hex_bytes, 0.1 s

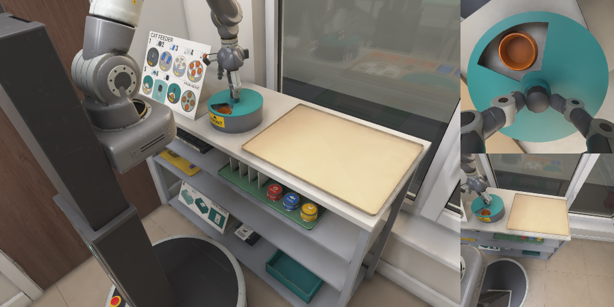R -33 523 1024, 1 100 0, -22 0 97, 30, tips 0 -27 176, 30 125 157, 0 25 179, -30 124 157. Base. Camera 649, -6 63 78, 100 9 0

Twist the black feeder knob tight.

800800800800800800EC98008697D98007D98218007607BA8007D581F800800800
